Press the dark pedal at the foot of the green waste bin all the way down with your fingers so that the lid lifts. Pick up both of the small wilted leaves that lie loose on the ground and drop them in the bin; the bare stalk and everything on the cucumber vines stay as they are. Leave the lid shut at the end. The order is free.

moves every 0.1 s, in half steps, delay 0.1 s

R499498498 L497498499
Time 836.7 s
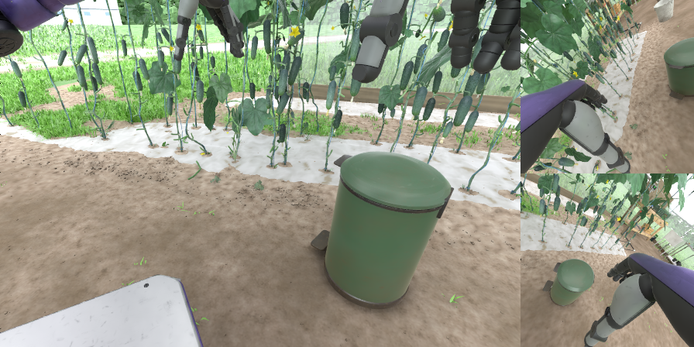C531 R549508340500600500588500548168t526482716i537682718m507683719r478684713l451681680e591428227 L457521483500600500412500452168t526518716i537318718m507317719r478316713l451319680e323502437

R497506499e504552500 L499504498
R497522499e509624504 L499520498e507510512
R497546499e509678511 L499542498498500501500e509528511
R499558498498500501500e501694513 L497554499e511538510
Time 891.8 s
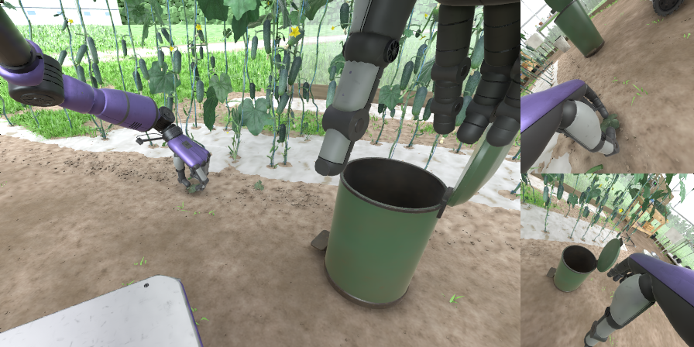C531 R537526320500600500588500548168t526481716i537682718m507683719r478684713l451681680e597466228 L421666505500600500411500546017t529449696i530389698m511424615r483429603l462429593e343534438

L497456499
L497448499r500497498
L500464500e496484509
L500488500
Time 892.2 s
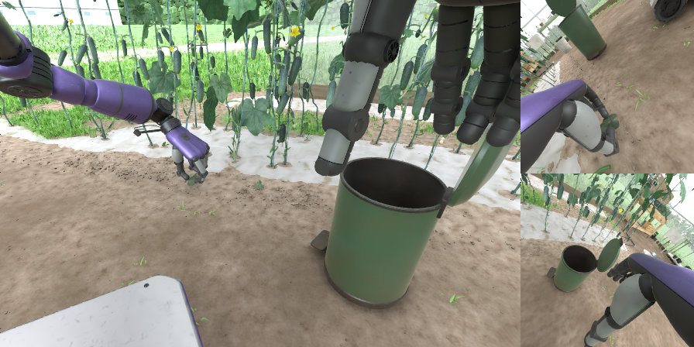C531 R537526320500600500588500548168t526481716i537682718m507683719r478684713l451681680e597466228 L421655506500600501411500546017t529449696i530389698m511422613r483426600l462428591e335528439

L499502498
hold
hold
hold
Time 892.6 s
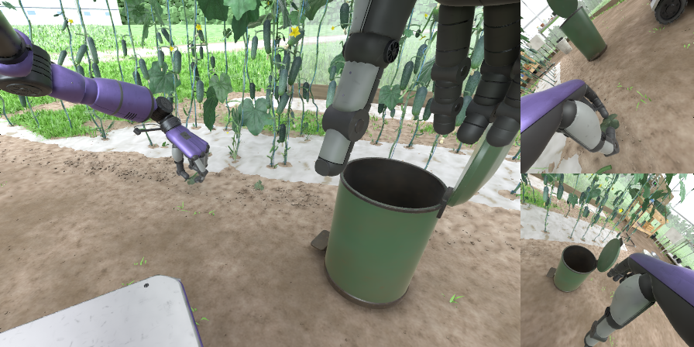C531 R537526320500600500588500548168t526481716i537682718m507683719r478684713l451681680e597466228 L421656506501600500411501546017t529449696i530389698m511422613r483426600l462428591e336528440

L518482484
L540464470499500498500
L558448461
L564442455498502497500
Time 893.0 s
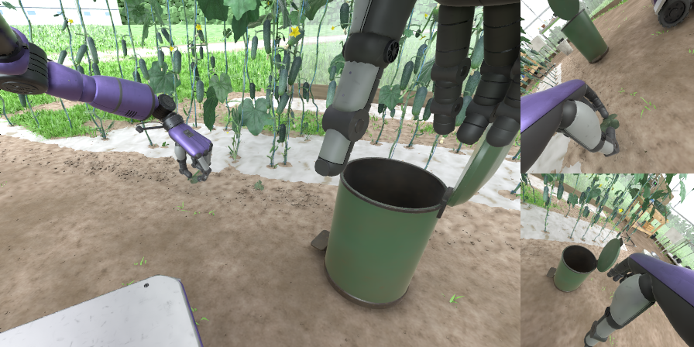C531 R537526320500600500588500548168t526481716i537682718m507683719r478684713l451681680e597466228 L429649500501600499411501546017t529449696i530389698m511422613r483426600l462428591e333525440

L569438452497502495500e498486508
L571436451496502493500
L572438450496502493500
L572438450496502493500
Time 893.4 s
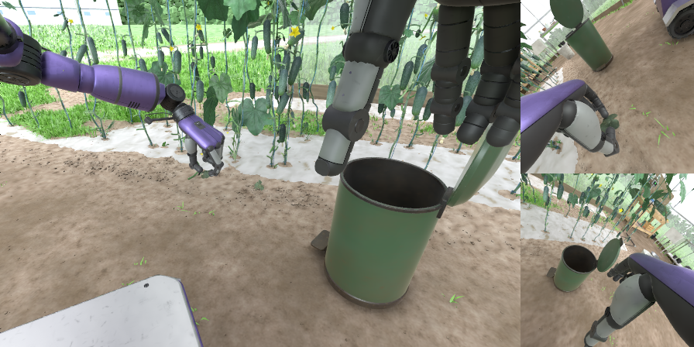C531 R537526320500600500588500548168t526481716i537682718m507683719r478684713l451681680e597466228 L445636489503600499412503547017t529449696i530389698m511422613r483426600l462428591e330520442

L572436450495502492500
L572434450495502492500e519500512
L571436451496502493500
L571436451496502493500
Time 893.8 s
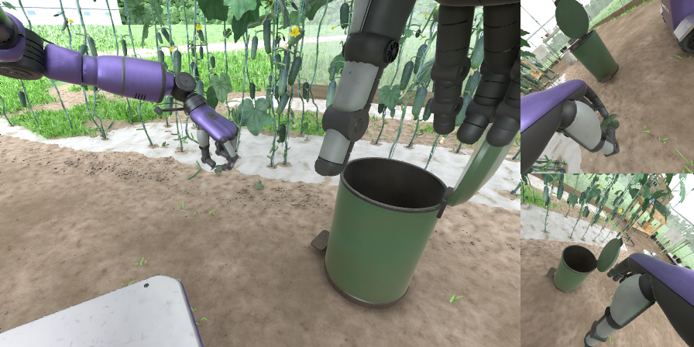C531 R537526320500600500588500548168t526481716i537682718m507683719r478684713l451681680e597466228 L462622478505600497413506549017t529449696i530389698m511422613r483426600l462428591e332517445

L572436450496502490500
L573434451496502490500
L573434451495502492500
L573436451495502492500
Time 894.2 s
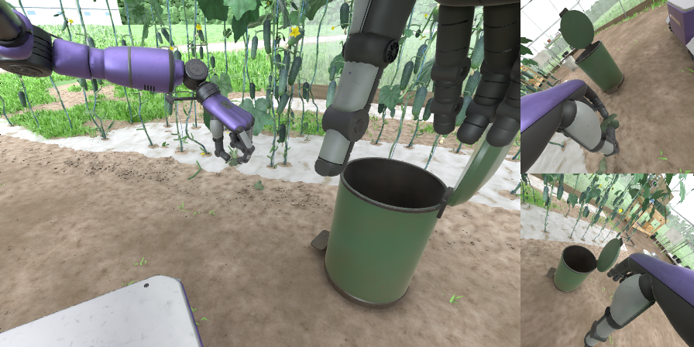C531 R537526320500600500588500548168t526481716i537682718m507683719r478684713l451681680e597466228 L478609466507600495414509550017t529449696i530389698m511422613r483426600l462428591e337517448

L572436450
L572434450496500490500
L573432451496502490500
L573434451496502490500
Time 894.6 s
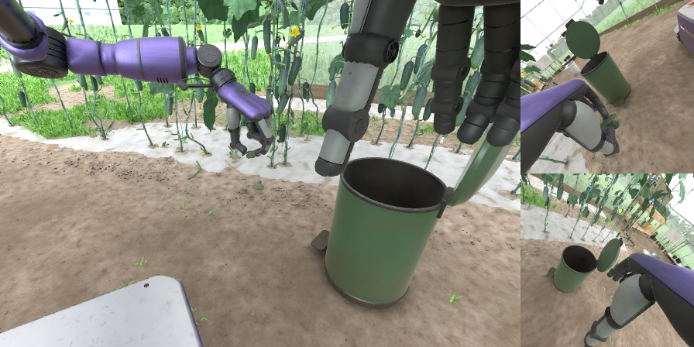C531 R537526320500600500588500548168t526481716i537682718m507683719r478684713l451681680e597466228 L495595455509599493415512551017t529449696i530389698m511422613r483426600l462428591e346519451

L575436450496500490500
L574436449496500490500
L574436449496502490500
L576436447496502490500
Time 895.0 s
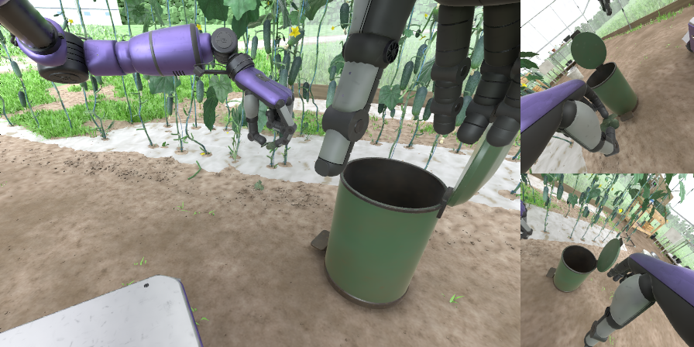C531 R537526320500600500588500548168t526481716i537682718m507683719r478684713l451681680e597466228 L511582444512599491416515552017t529449696i530389698m511422613r483426600l462428591e359523453

L577442446
L580446443497500492500
L581452441496502490500
L583458440
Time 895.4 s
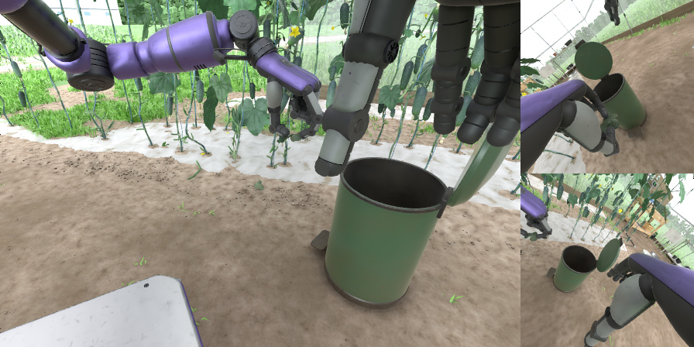C531 R537526320500600500588500548168t526481716i537682718m507683719r478684713l451681680e597466228 L529571431514599490417517553017t529449696i530389698m511422613r483426600l462428591e377529454

L586470438499500491500
L587478435
L586488434
L588496433
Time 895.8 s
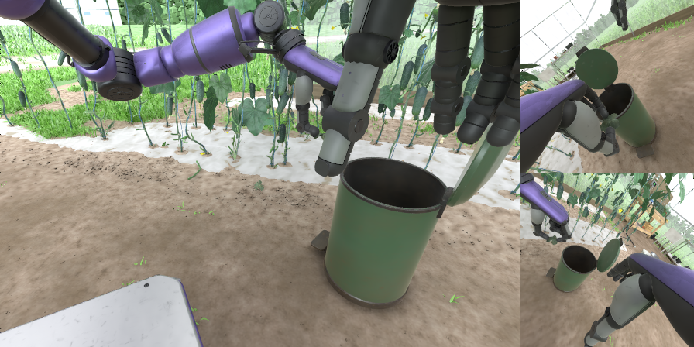C531 R537526320500600500588500548168t526481716i537682718m507683719r478684713l451681680e597466228 L548567418515598489417518553017t529449696i530389698m511422613r483426600l462428591e398534451

L588502433
L585504432
L579510438
L569518445
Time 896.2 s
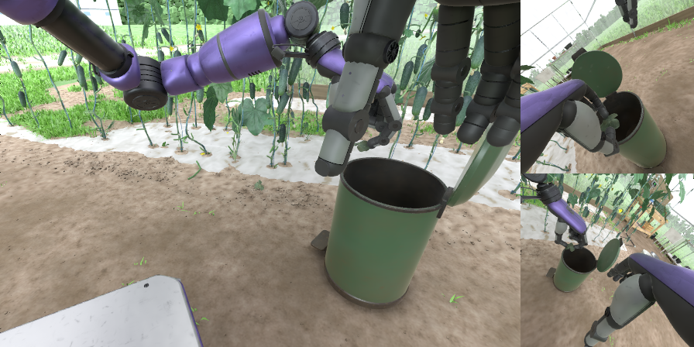C531 R537526320500600500588500548168t526481716i537682718m507683719r478684713l451681680e597466228 L567569403514598489417518553017t529449696i530389698m511422613r483426600l462428591e418538444

L553524457
L539522468
L520512483
hold
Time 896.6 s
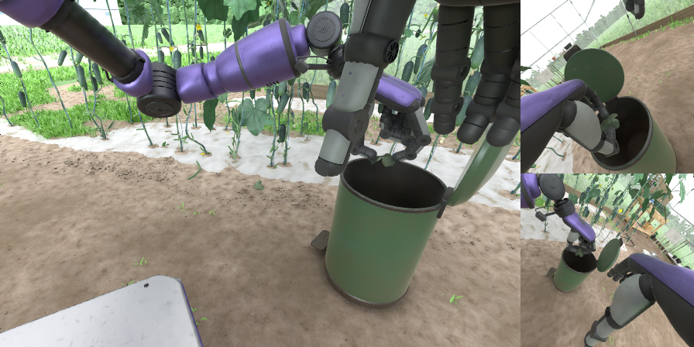C531 R537526320500600500588500548168t526481716i537682718m507683719r478684713l451681680e597466228 L576573396515598489417519553017t529449696i530389698m511422613r483426600l462428591e425541439

hold
hold
L500500500t500497499
Lt500499500i500501500
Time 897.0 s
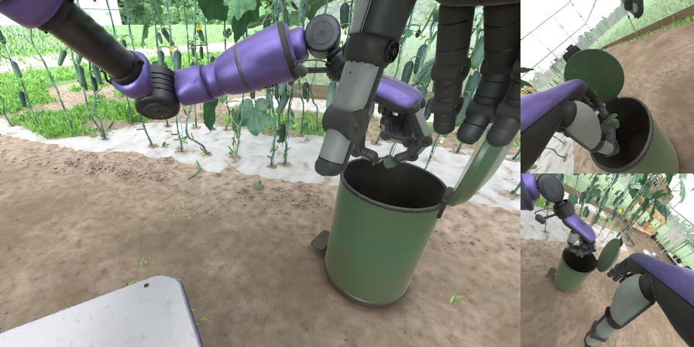C531 R537526320500600500588500548168t526481716i537682718m507683719r478684713l451681680e597466228 L576573396517598489418520553017t529449696i530389698m511422613r483426600l462428591e424542438

Lt500501500i500499500
Lt500502500i500498500
Lt500504500i500496500
Lt499505500i499495500
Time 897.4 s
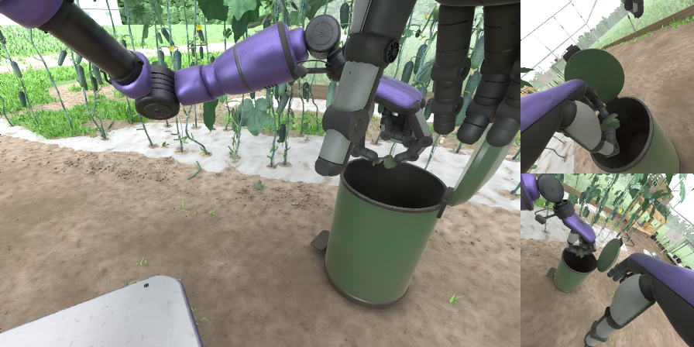C531 R537526320500600500588500548168t526481716i537682718m507683719r478684713l451681680e597466228 L576573396518598489418521553021t529451696i530387698m511422613r483426600l462428591e424542438

Lt499506506i497488510m500501507r500503505l500501503
Lt498507514i497487516m500500510r500504507l502505506
Lt496510515m500500511r500504507l502504506
Lm500501509r500503506l501502505
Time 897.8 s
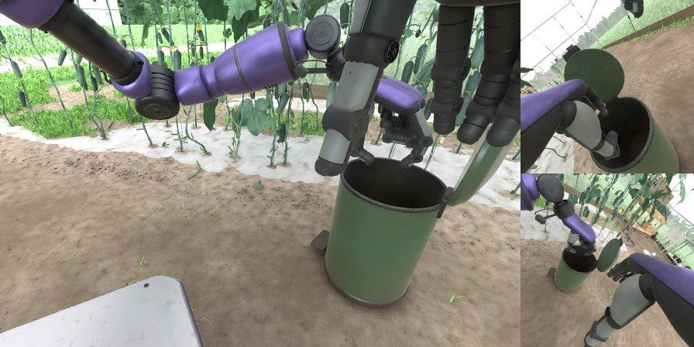C531 R537526320500600500588500548168t526481716i537682718m507683719r478684713l451681680e597466228 L576573396517598489418520553038t526462710i526372713m511423623r483430607l463432597e424542438

Lt500501504r500500504
Lt501502500m500500503r500500504l501500503
Lt501501498r500500503l501500503
Lt501498498r500500503l501500503
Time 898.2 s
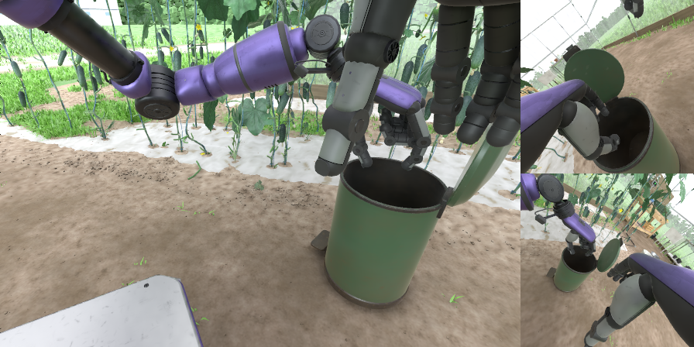C531 R537526320500600500588500548168t526481716i537682718m507683719r478684713l451681680e597466228 L576573396518598489418521553041t526465713i526372714m511424629r483431613l463432601e424542438

Lt500500499r500499503l500499502
Ll500499502
hold
hold
L481494522t501496495i501505491
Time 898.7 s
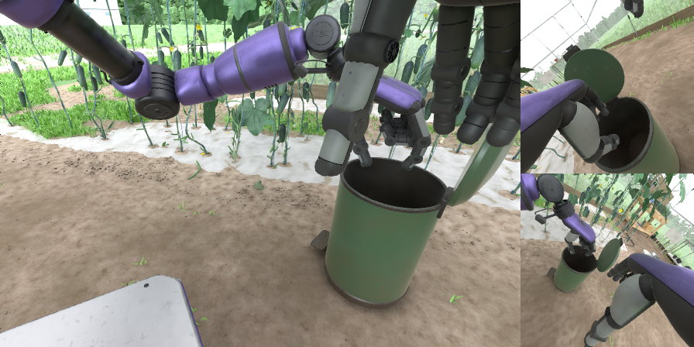C531 R537526320500600500588500548168t526481716i537682718m507683719r478684713l451681680e597466228 L576573396518598489418521553041t526464712i526372714m511423629r483430616l463432604e424542438

L460492545t501494491
L446488565t501495491i501504491
L438488570t501497492i501504492
L433488578t501498494
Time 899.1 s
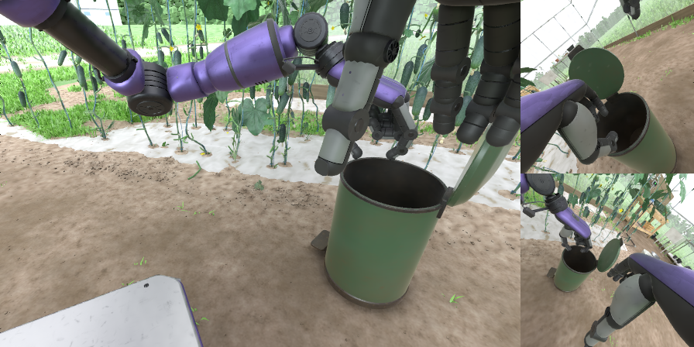C531 R537526320500600500588500548168t526481716i537682718m507683719r478684713l451681680e597466227 L567572407519598490418521553030t528457702i528379703m511423629r483430616l463432604e412539444

L430490580t500498498i500501500
L429492578498498504500t500496501i501504499m500500497r500499496l500500497
L427498579499496506500t500500499i500500499m500500501r499500500l501500500
L426506578500492507500t500499501i500501499m500500501r499500500l501500500
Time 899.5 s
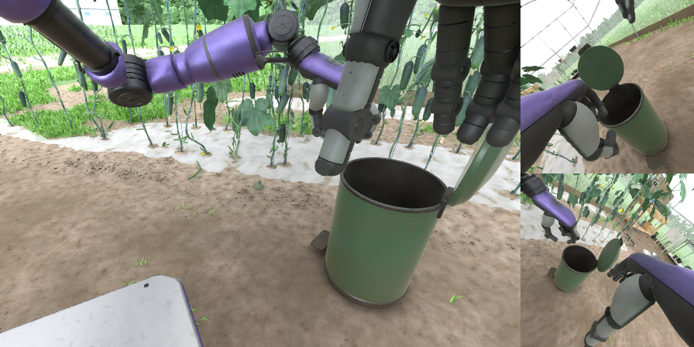C531 R537526320500600500588500548168t526481716i537682718m507683719r478684713l451681680e597466227 L552570424520597489417522552025t528454699i529383699m511423628r483429614l463431603e394535451

L426514573500488507500t501501497i500498499r500500502l500500502
L423524570500484507500
L421530566501480509500
L423540561499476510500
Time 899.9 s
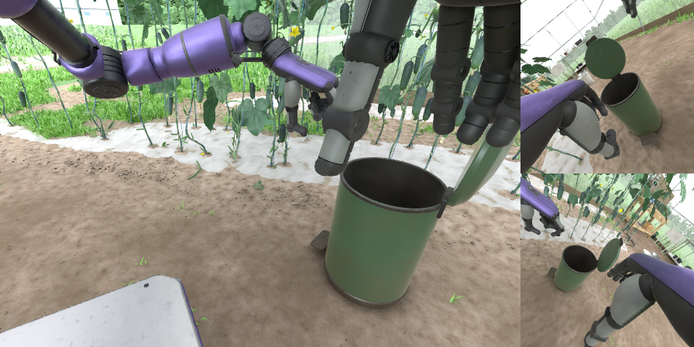C531 R537526320500600500588500548168t526481716i537682718m507683719r478684713l451681680e597467227 L535574440519598491412521542027t529455696i529381697m511424629r483429616l462432605e374530453

L424546555499474510500
L423556551502470511500
L426560547502468511500
L426562544502468511500
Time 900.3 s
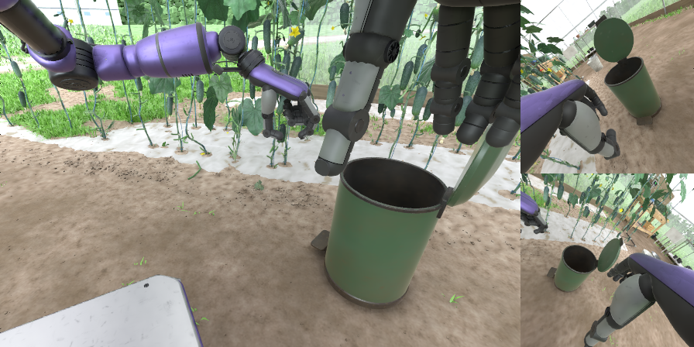C531 R537526320500600500588500548168t526481716i537682718m507683719r478684713l451681680e597467227 L519584452515599494404516521027t529455696i529381697m511424629r483429616l462432605e354524451

L426562544503468512500
L426562544503466512500
L428564543502466511500
L428566543502468511500
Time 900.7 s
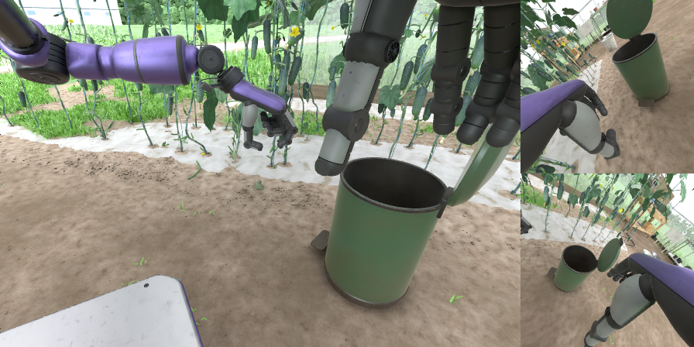C531 R537526320500600500588500548168t526481716i537682718m507683719r478684713l451681680e597466227 L503598463511599497401511494027t529455696i529381697m511424629r483429616l462432605e340522446

L430564547503468512500
L436564552503468512500
L444566557503470512500
L456566566502474511500
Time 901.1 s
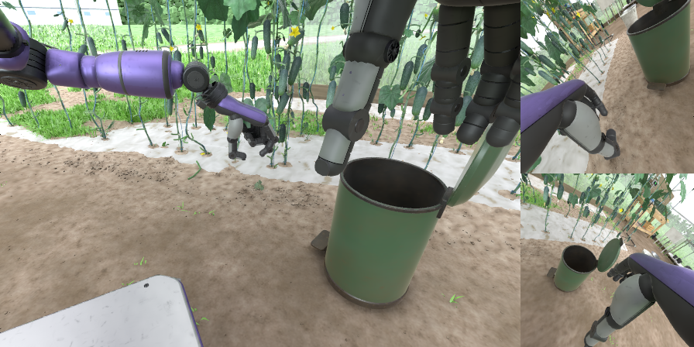C531 R537526320500600500588500548168t526481716i537682718m507683719r478684713l451681680e597466227 L488613474506600499405505470027t529455696i529381697m511424629r483429616l462432605e333526439

L465566572504478510500
L476562579504482507500
L489560583503486505500
L502554589504490502500
